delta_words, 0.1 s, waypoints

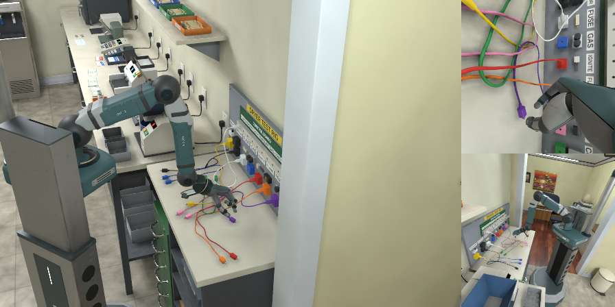R 7 1145 1543, 49 77 -41, 64 0 77, 12, tips 16 28 124, 15 66 125, 6 44 74. Base. Camera 2007, 0 50 87, 100 0 0

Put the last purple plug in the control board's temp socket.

R left 3 down 24 tipaway 0 open 1t500500500i499500500m500500500 B500500500
